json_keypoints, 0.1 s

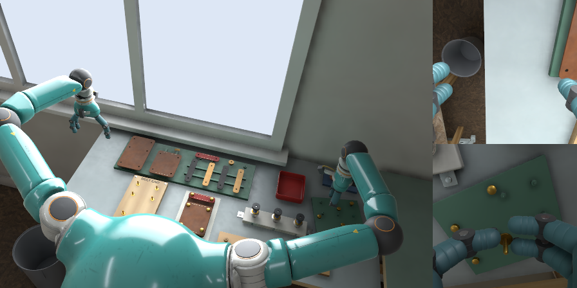R 516 -473 103, 0 -1 -100, 99 -16 0, 7, tips 0 -12 129, 12 11 130, -12 12 131. L 553 416 132, 0 1 -100, -1 -100 -1, 107, tips 0 63 146, 12 -62 146, -12 -62 146. Base. Camera -372 -207 1158, 69 12 -71, 23 -97 7
{"right": {"points": [516.1, -472.1, 223.2, 502.4, -470.7, 103.2, 529.0, -475.0, 103.2], "thumb": [0.0, -12.5, 129.0], "index": [11.5, 10.8, 129.6], "middle": [-11.5, 12.4, 130.5]}, "left": {"points": [552.9, 415.1, 252.0, 552.4, 352.4, 131.5, 553.6, 479.6, 132.5], "thumb": [0.0, 62.8, 145.7], "index": [11.5, -61.5, 146.5], "middle": [-11.5, -61.5, 146.5]}, "base": [0.0, 0.0, 0.000]}

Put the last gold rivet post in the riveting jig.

{"right": {"points": [499.6, -421.0, 223.4, 486.7, -421.5, 103.5, 510.4, -421.8, 103.3], "thumb": [0.0, -11.1, 128.2], "index": [11.5, 11.1, 129.4], "middle": [-11.5, 10.1, 129.7]}, "left": {"points": [552.8, 415.1, 252.0, 552.4, 352.3, 131.5, 553.7, 479.9, 132.5], "thumb": [0.0, 62.9, 145.3], "index": [11.5, -61.9, 146.4], "middle": [-11.5, -61.9, 146.4]}, "base": [-0.2, 0.0, 0.000]}
